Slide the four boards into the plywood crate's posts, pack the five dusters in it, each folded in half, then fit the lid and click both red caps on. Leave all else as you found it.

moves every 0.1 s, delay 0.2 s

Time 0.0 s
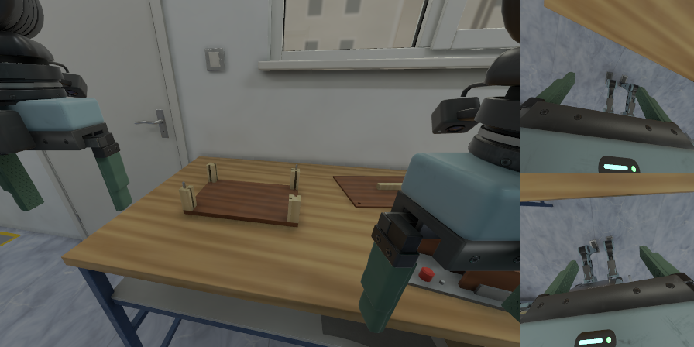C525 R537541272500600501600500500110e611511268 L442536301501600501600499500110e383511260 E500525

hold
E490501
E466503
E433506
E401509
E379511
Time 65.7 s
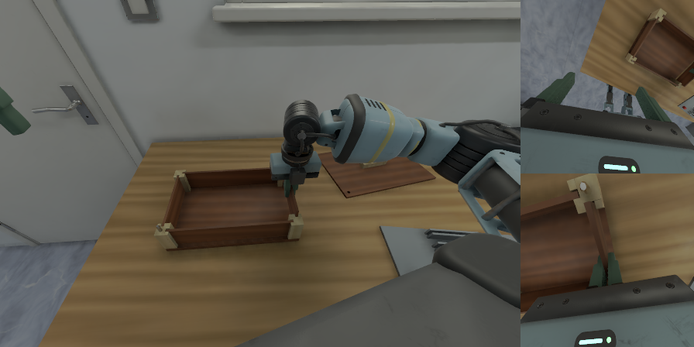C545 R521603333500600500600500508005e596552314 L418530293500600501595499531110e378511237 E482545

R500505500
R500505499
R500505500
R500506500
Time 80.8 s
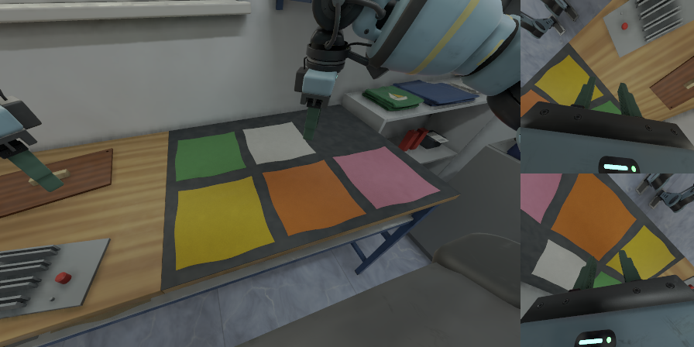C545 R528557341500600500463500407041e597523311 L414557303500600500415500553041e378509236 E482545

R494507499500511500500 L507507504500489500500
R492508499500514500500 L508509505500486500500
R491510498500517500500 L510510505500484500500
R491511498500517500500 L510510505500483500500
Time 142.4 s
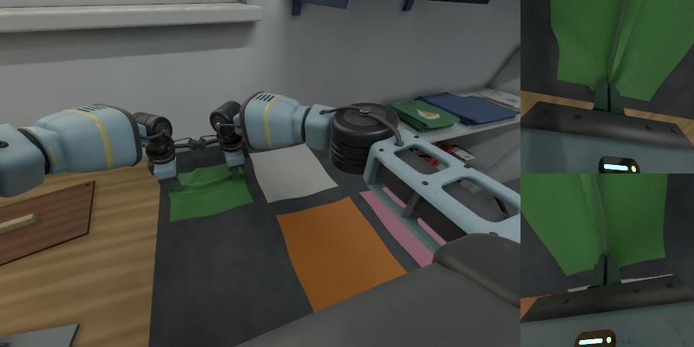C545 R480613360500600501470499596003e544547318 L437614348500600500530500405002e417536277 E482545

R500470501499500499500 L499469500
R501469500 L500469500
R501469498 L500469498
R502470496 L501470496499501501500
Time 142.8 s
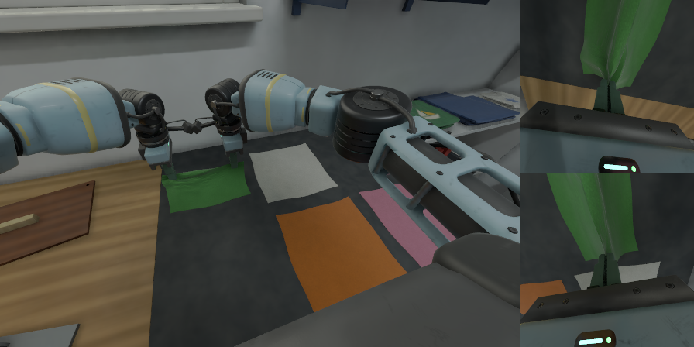C545 R480600361500600500470500596003e545540318 L437600348500600500530500405002e416529276 E482545

R504472492 L503471492
R506473488 L505473487
R507476483 L506476483
R508478480 L507478480
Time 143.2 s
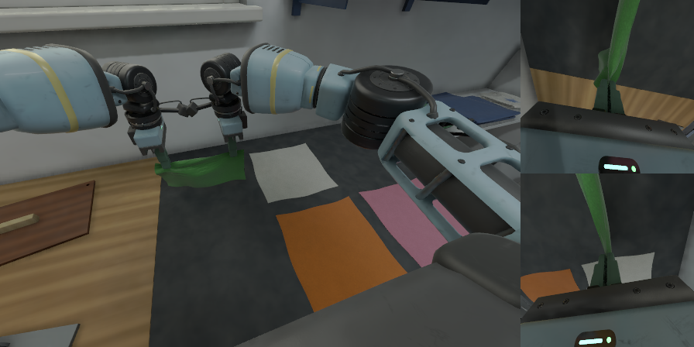C545 R481587358500600500471500596002e547533318 L438587345499600500529500404002e415521274 E482545

R508479478 L508479478
R509480478 L508479478
R509480478 L508480478
R508480478 L508480478e494479485
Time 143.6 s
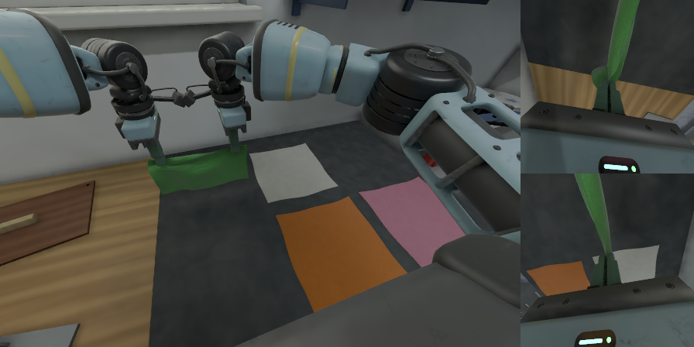C545 R484577349500600500470500596002e554527319 L441577337499600500529500404002e411512268 E482545

R508480478 L508479478
R508480478 L508480479
R508482480 L507482481
R507484484 L506484483500500500500
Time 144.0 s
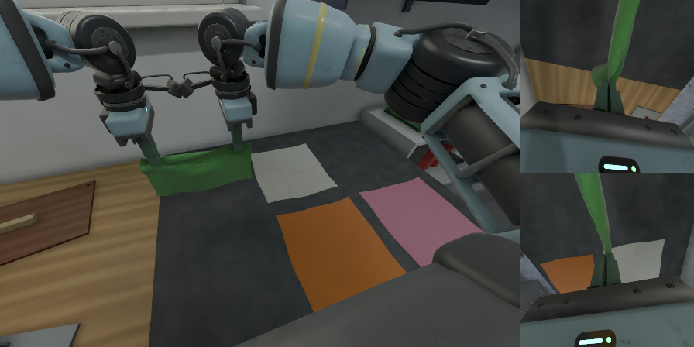C545 R488568340500600500471500596002e561522318 L445568327499600499529500404002e407503262 E482545

R505488488 L505488487
R503492492 L503492492
R502496496 L501496496
hold
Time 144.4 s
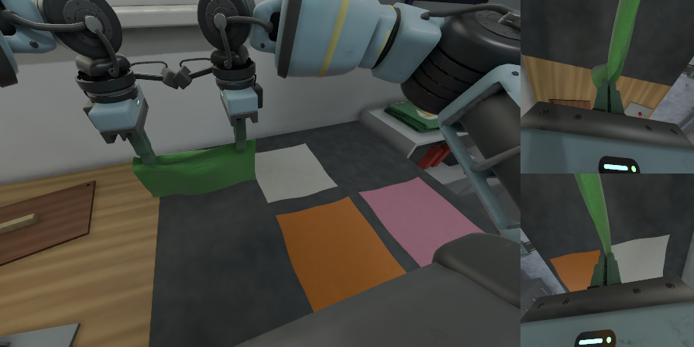C545 R490562333500600500470500596002e565518317 L447562321499600500529500404002e406498257 E482545

hold
R500501500 L500501500
hold
hold
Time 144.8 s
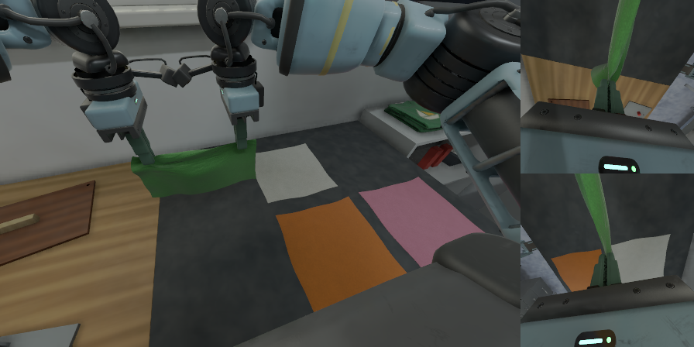C545 R490561333500600500470500596002e565517317 L448561320500600499529500404002e405497256 E482545

R500500500
hold
hold
R499498500 L501498500
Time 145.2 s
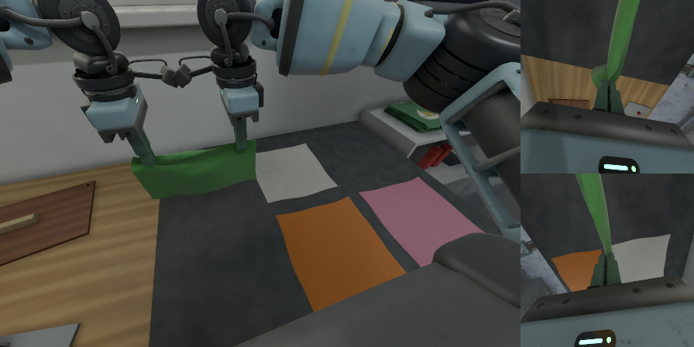C545 R490561333500600500470500596002e565517317 L448562320499600499529500404002e405497256 E482545

R498496499 L501496501
L501497501
R500499500
hold
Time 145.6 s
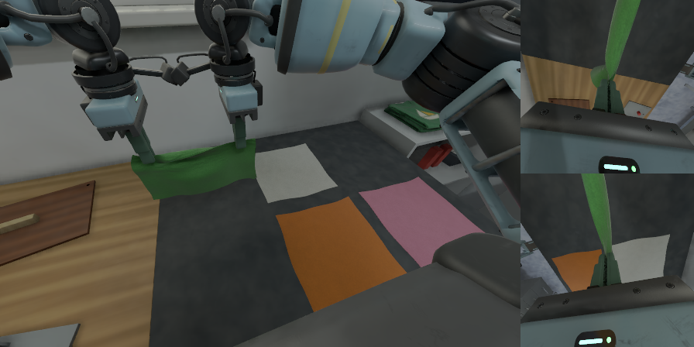C545 R490560332500600500470500596002e565517317 L448561320499600499529500404002e406497256 E482545

hold
hold
hold
B500501500
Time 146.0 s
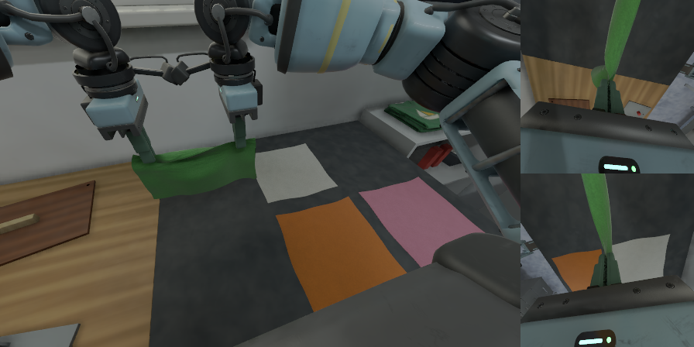C545 R490560332500600500470500596002e565517317 L448561320499600499529500404002e406497256 E482545

B500503500
B500505500
B499506500
B499507500
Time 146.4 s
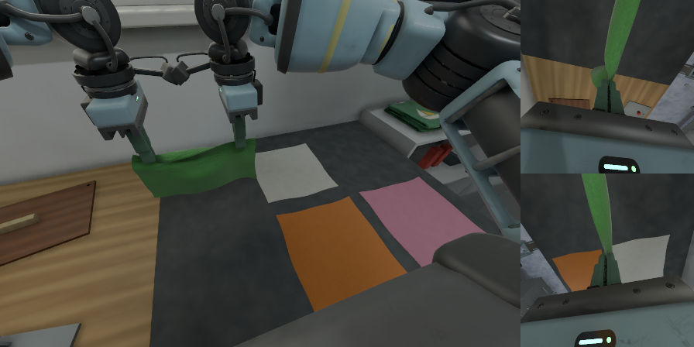C545 R490560332500600500470500596002e565517317 L448561320499600499529500404002e406497256 E482545

B499508500
B499510500
B499512500
B499513500
